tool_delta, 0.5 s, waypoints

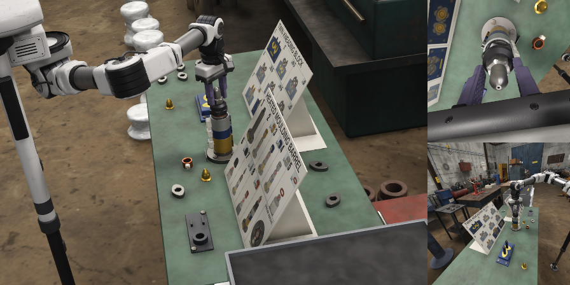R -83 960 1739, 0 100 0, -70 0 -72, 41. Base. Camera 1166, -5 54 84, 100 10 0

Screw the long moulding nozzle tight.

R501500500500500378500
